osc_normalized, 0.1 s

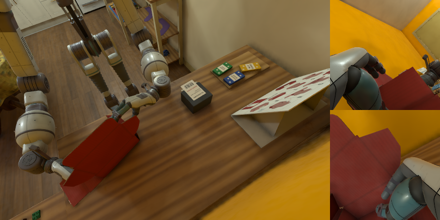R 639 -209 64, 0 96 -29, 100 2 4, 4, tips 25 40 153, 25 74 154, 9 54 90. L 589 -36 136, 33 -81 -48, -17 45 -88, 108, tips 21 8 153, 30 -121 154, 6 -121 155. Base. Camera 952 35 688, -49 18 -85, 50 86 -11

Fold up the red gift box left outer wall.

[0.000, 0.000, 0.000, 0.000, 0.000, 0.000, 0.88, 0.000, 0.000, 0.000, 0.000, 0.000, 0.000, 0.000, 0.000, 0.000, -0.001, 0.002, -0.001, -0.013, -0.007, 0.042, -0.77, 0.000, 0.000, 0.000, 0.000, 0.000, 0.000, 0.000, 0.000, 0.000, 0.000, 0.000, 0.000]
